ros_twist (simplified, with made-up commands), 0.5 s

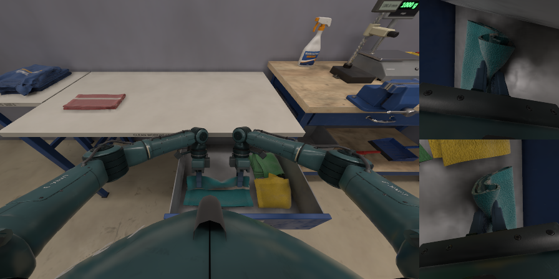R 392 -125 703, -55 1 -83, -83 -1 55, 10. L 391 44 700, -55 0 -83, 83 -1 -55, 9. Base. Head 0 46. Camera 110 0 1256, 70 0 -72, 0 -100 0

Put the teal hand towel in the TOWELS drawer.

right_twist: {linear: {x: 0.013, y: 0.000, z: -0.004}, angular: {x: -0.01, y: 0.02, z: 0.00}}
right_gripper: {position: 0.006}
left_twist: {linear: {x: 0.010, y: 0.000, z: -0.004}, angular: {x: 0.00, y: 0.02, z: 0.00}}
left_gripper: {position: 0.006}
cmd_vel: {linear: {x: 0.000, y: 0.000}, angular: {z: 0.000}}
head: {pan: 0.00, tilt: 0.00}
